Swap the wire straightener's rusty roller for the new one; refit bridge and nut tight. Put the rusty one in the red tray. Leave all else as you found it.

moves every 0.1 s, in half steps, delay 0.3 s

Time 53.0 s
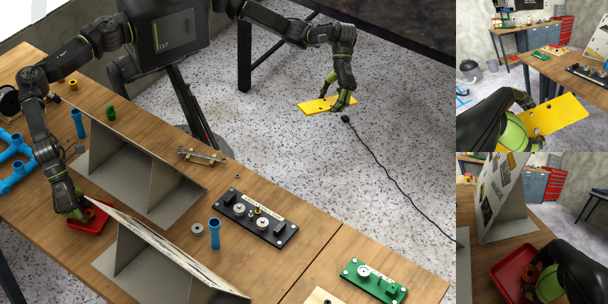C547 R392872534542591504510500400018t515523624i515568625m506545563r490543556l478542551e342824627 L574841621454585473450500587051t515485624i524420626m506419626r490457556l478459551e558844712

hold
hold
hold
hold
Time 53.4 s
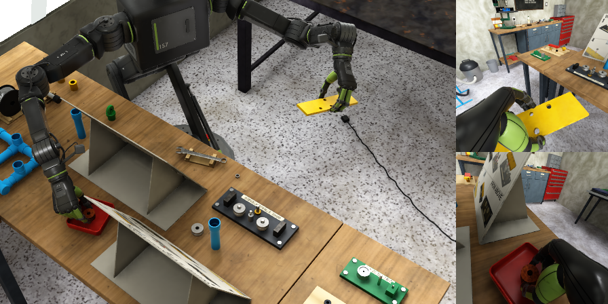C547 R393872534542591505510500401018t516523624i515568625m506545563r490543556l478542551e342824627 L574841621454585473450500587051t515485624i524420626m506419626r490457556l478459551e558844712

hold
Rt500508499i501492498
Rt500501500i500499500
Rt500498500i500502500
Rt500496500i500504500
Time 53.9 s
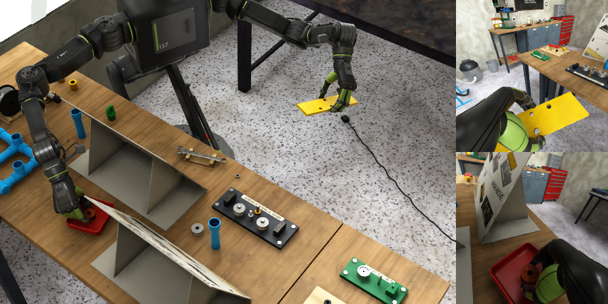C547 R393872534542591504510500400019t516523624i515568625m506545563r490543556l478542551e342824627 L574841621454585473450500587051t515485624i524420626m506419626r490457556l478459551e558844712

Rt500492500i500509500m500499502r500499502l500499501
Rt499492500m500499506r500498504
Rt499495500m500498507r500499503l501498505
Ri500501500m500500506r500499506l500500504
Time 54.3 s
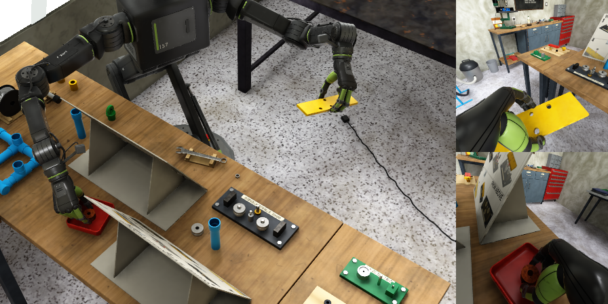C547 R393872534542591504510500400023t516520624i515572626m506545563r490543556l478542551e342824627 L574841621454585473450500587051t515485624i524420626m506419626r490457556l478459551e558844712

Rm500500505r500499505l500499503
Rm500501504r500500504l500500502
R500492502r500500502
R500484502r500500502l501500502
